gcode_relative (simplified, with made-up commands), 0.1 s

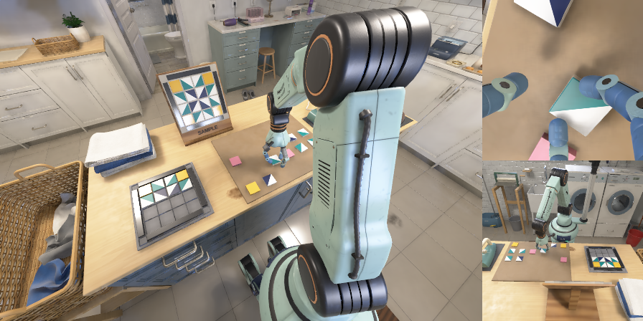R 347 -170 44, -26 2 -97, 96 -8 -26, 47, tips 0 -41 147, 25 10 149, -25 9 149. Base. Camera 41 174 601, 53 -29 -79, -48 -88 0

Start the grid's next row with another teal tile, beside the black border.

G91 G1 X1.7 Y19.5 Z8.7 A0.0 B0.0 C3.3 S32.6
